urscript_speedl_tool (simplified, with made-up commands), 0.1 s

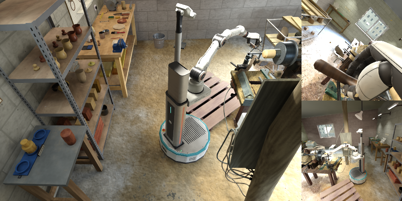R 1085 1115 1850, 39 92 -7, 92 -38 8, 26, tips 21 38 176, 30 86 178, 6 86 177, -17 82 172, -39 84 155. Base. Camera 1387, -4 72 69, 100 5 0

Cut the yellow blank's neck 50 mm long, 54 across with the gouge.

speedl(in_tool([-0.007, -0.001, 0.000, 0.01, -0.02, 0.05]), a=5)
rq_move(234)
set_thumb([0.000, 0.000, 0.000])
set_index([0.000, 0.000, 0.000])
set_middle([0.000, 0.000, 0.000])
set_ring([0.000, 0.000, 0.000])
set_little([0.000, 0.000, 0.000])
set_base([0.000, 0.000, 0.00])
